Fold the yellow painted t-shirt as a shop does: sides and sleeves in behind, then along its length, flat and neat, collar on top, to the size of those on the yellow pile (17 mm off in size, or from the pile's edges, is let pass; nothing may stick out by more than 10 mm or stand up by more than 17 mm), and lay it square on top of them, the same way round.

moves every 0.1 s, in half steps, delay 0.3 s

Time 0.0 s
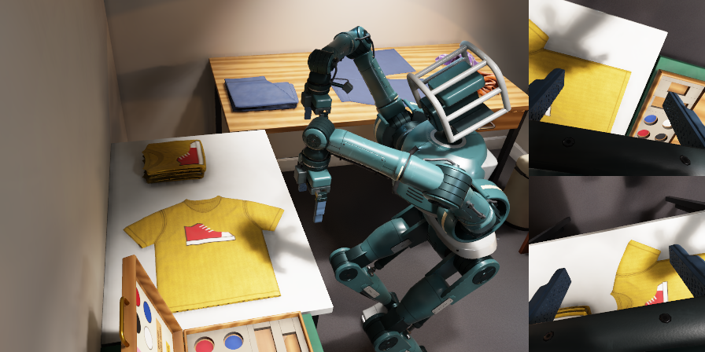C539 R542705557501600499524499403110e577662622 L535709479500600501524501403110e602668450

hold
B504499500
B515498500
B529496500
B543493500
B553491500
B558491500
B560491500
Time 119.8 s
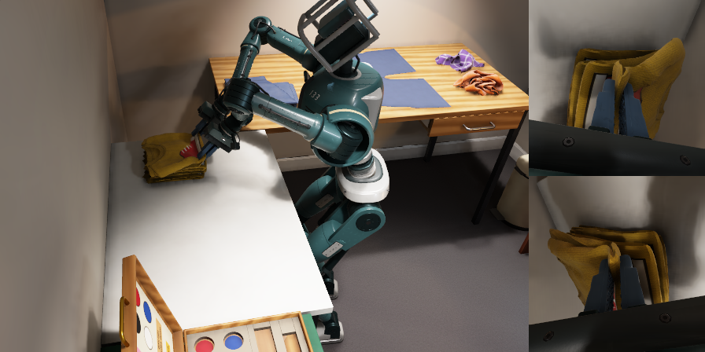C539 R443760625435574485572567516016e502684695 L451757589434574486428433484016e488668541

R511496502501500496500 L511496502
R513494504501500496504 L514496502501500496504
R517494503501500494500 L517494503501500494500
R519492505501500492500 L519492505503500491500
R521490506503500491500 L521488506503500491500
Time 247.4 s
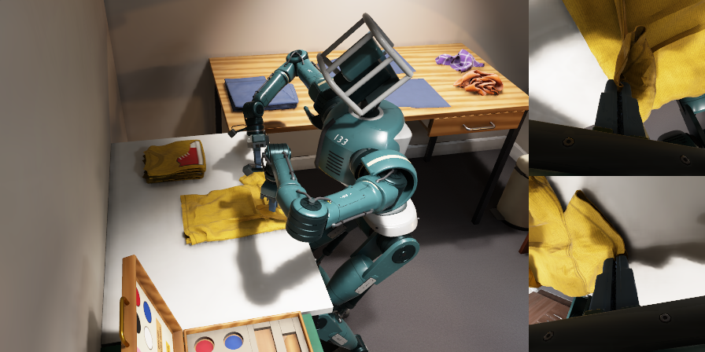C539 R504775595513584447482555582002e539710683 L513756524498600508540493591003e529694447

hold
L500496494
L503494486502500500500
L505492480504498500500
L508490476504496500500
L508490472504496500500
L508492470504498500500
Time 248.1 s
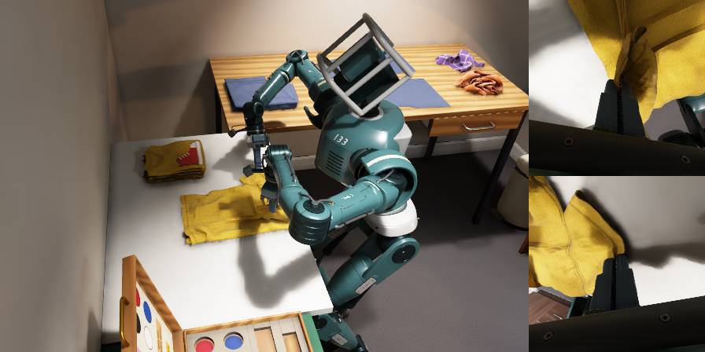C539 R504775595513584447482555582002e539710683 L514755522498600509540492591003e532694444

L508494467506498500500
L508498465506496500500e547504463
L510502467506496500500
L510504469506496500500
L508506470506496500500
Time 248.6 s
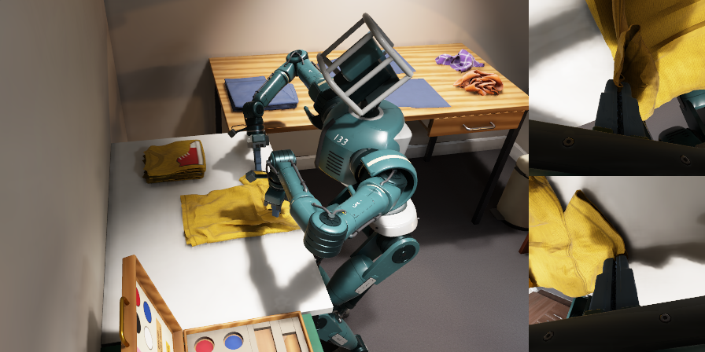C539 R504775595513584447482555582002e539711683 L516753514497599514538488592003e542695435

L506508472506498500500
L506508478504498500500
L505506484
L503504492502500500500
hold
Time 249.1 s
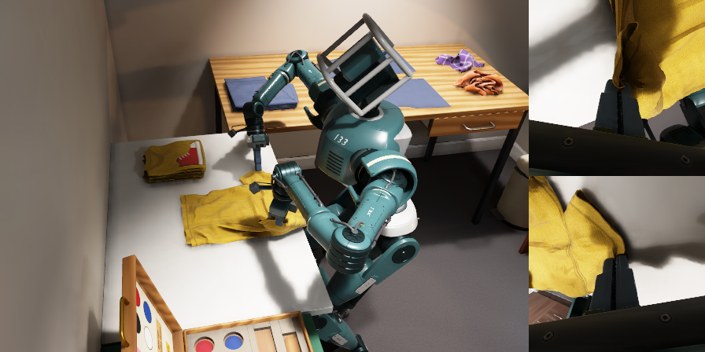C539 R504775595513584447482555582002e539711683 L518754506495598519535484592003e553699428

L500500498
hold
hold
hold
L500498502
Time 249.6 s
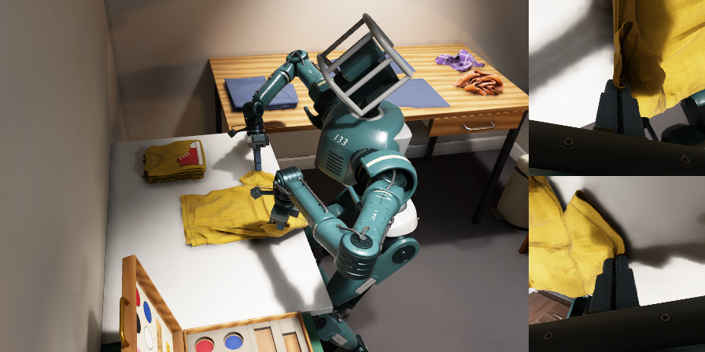C539 R504775595513584447482555582002e539711683 L519755504495598520535483592003e555700427

L498498506
L497496512504500498500
L495496518506500494500
L494494522506502494500
L492494526506502494500
L492494528509504493500
L492496532509504491500
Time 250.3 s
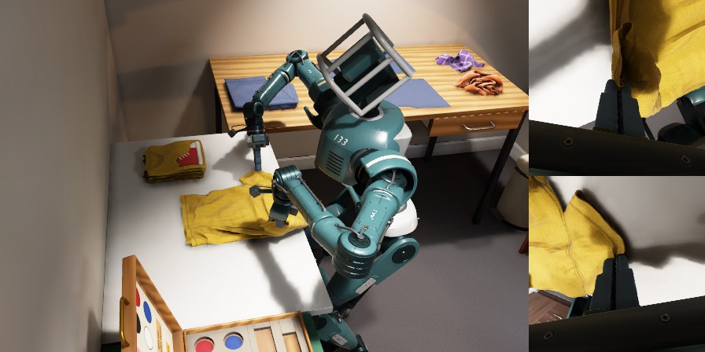C539 R504775595513584447482555582002e539711683 L518754507498597523535479592003e552699428

L490498533511506493500e473500516
L490498535511506493500e473500516
L490500535511506493500e471504520
L489502539511506493500e471508518
L489504539513508493500
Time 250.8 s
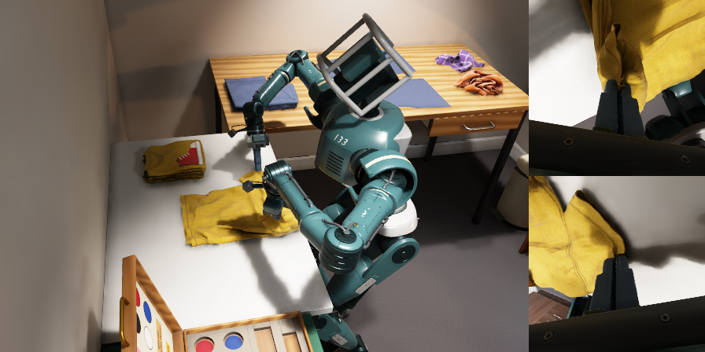C539 R504775595513584447482555582002e539710683 L515753515505595530537470588003e544700432

L489508541513508493500
L487512541513508493500
L489514541512510495500
L489516539512510495500
L489518537512510497500
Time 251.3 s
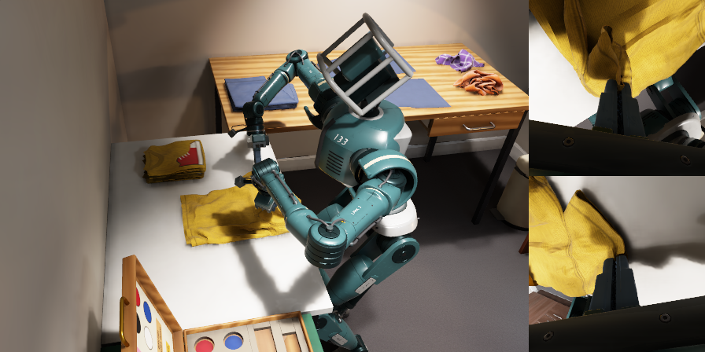C539 R504775595513584447482555582002e539710683 L512754526514591539540459582003e536703438

L492520535510510497500e476518522
L494522534508510497500e476516524
L492526532508510497500
L494528528508508499500
L494526524506506500500
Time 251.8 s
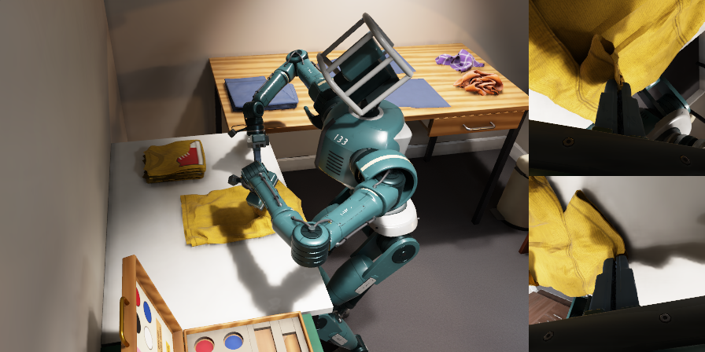C539 R504775595513584447482555582002e539710683 L510759536522586546546449573003e529709444

L497526518502506500500
L497528514
L497526510500502502500
L499522508
L500520506
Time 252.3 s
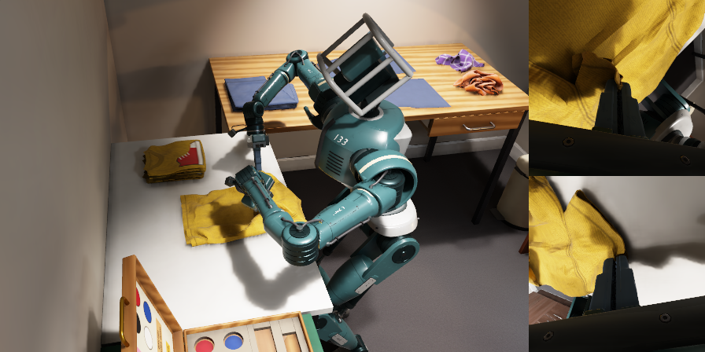C539 R504775595513584447482555582002e539710683 L508767543526583548550445567003e525715449

L498516504502500500500
L498508502
hold
hold
hold
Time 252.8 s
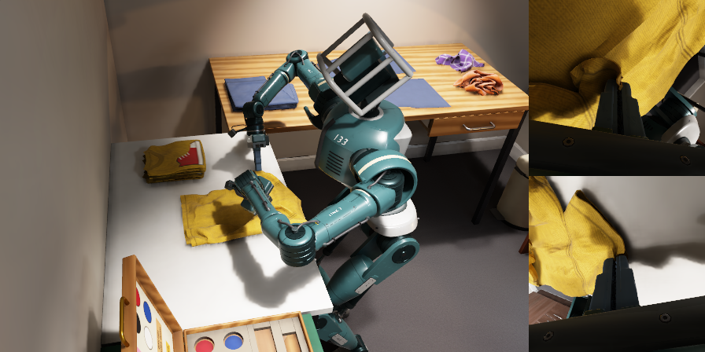C539 R504775595513584447482555582002e539710683 L508771544526583549551445567003e525718450

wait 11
L500500496494500502500
L501498492490498503500e494476506
L499496490488496505500
L499494490487494507514
L500496494485492507500
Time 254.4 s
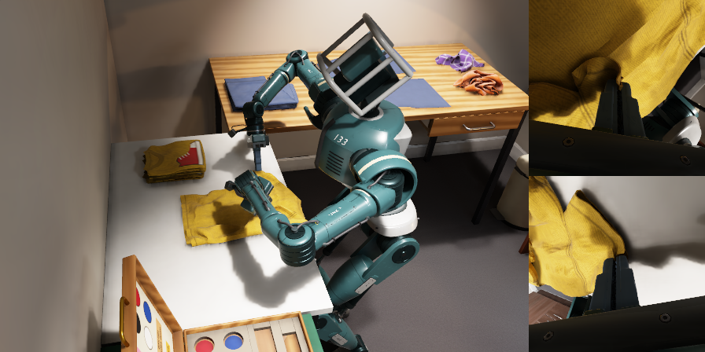C539 R504775595513584447482555582002e539710683 L508771543525585546551448569003e524716451

L500494498483490507521
L500490500481490507500
L500488500479490507509
L500486502478490504500
L502482504478490504504
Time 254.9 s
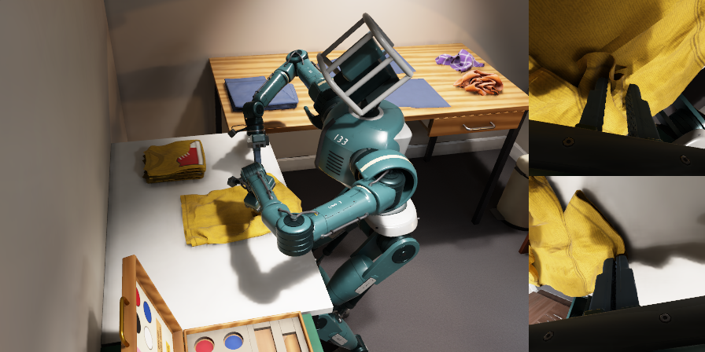C539 R504775595513584447482555582002e539710683 L508769542516592535547462579025e522708453

L502478506479492507500
L504478506479494507503
L503478508479494507500
L503478508482494505503
L503480508484494505500e492462535
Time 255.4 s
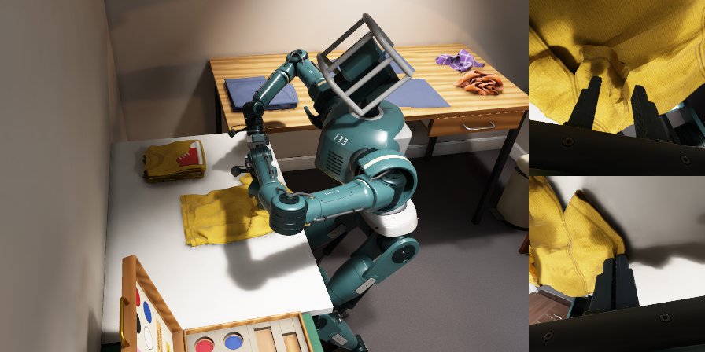C539 R504775595513584447482555582002e539710683 L508765543509598517542481589038e518699462

L503482508485494507500
L505482510485494507500
L507484511488496505503
L507484511490498503500
L505486510492498503500
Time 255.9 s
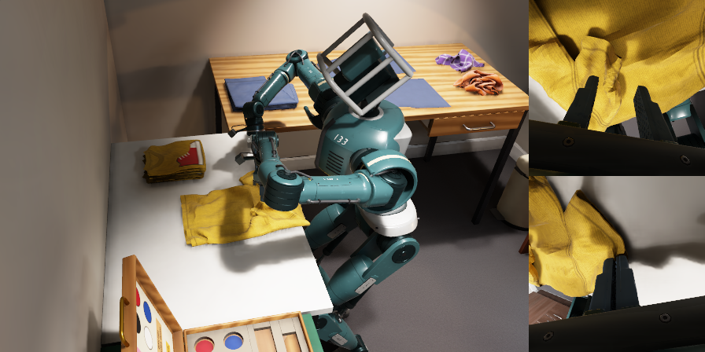C539 R504775595513584447482555582002e539710683 L509759545503600502537497593041e515690472

hold
hold
hold
L502504498502492500500
L504508498504486500497
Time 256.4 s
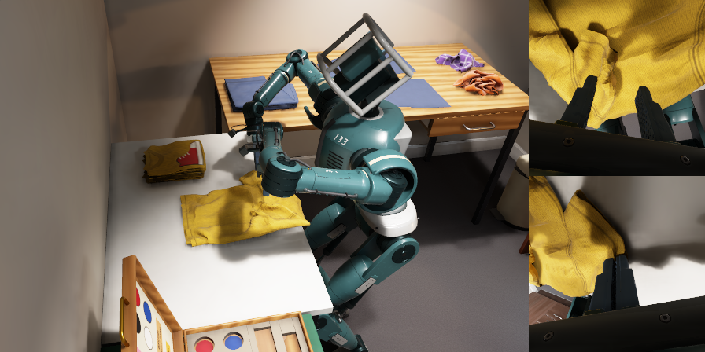C539 R504775595513584447482555582002e539710683 L511757547501600496536504593044e514687477

L504514498504482500500
L506518496502478502500
L506522496502476502500
L506526496502476500497
L506528496502480500500
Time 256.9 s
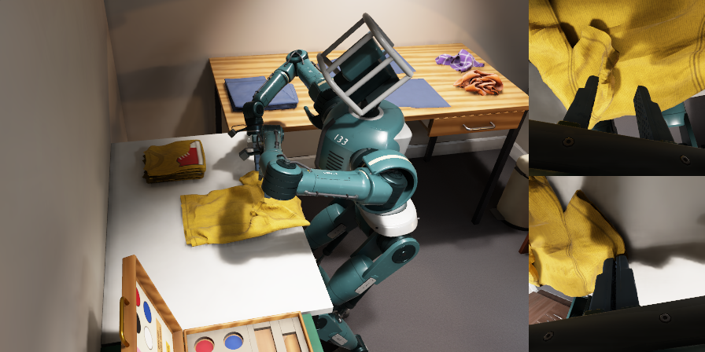C539 R504775595513584447482555582002e539710683 L512759547501600498523501597041e514688475

L504530496502484502500
L502532496502488502500e498508502
L502532498500492500500
L502530498500496500500
L502528500500496500500
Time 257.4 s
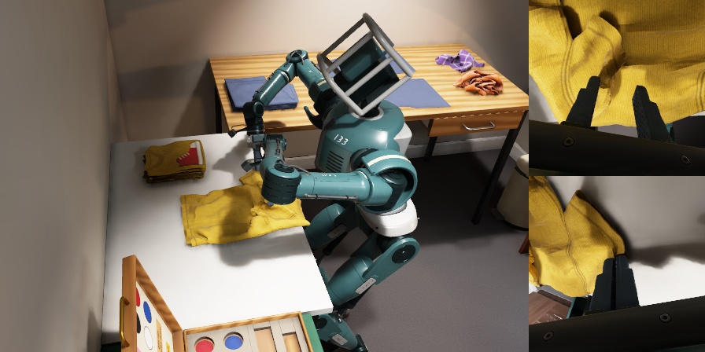C539 R504775595513584447482555582002e539710683 L513767546500600500506500600038e514691475

L500522500
L500518500
hold
L500504500
L500500500
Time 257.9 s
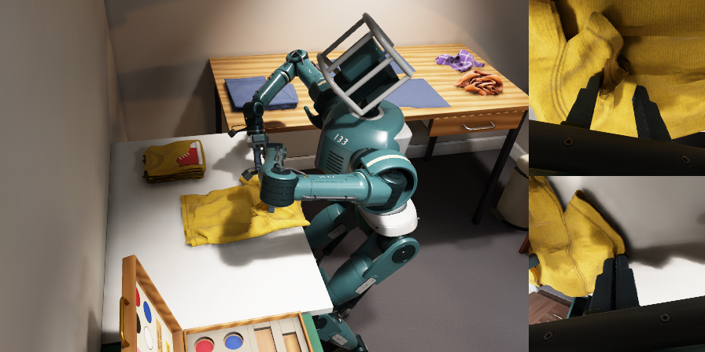C539 R504775595513584447482555582002e539710683 L513774546500600500503500600038e513694476

L500500500500500500493
hold
L500500498
hold
L500500498500500500493
hold
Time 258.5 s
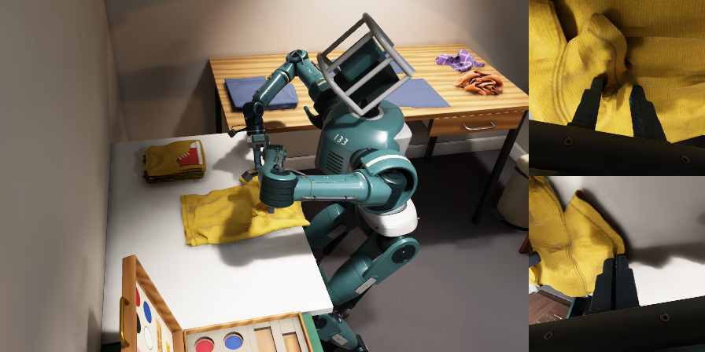C539 R504775595513584447482555582002e539710683 L513774546500600500503500600031e513694476

hold
hold
L498500500500500500495
hold
L500500498
hold
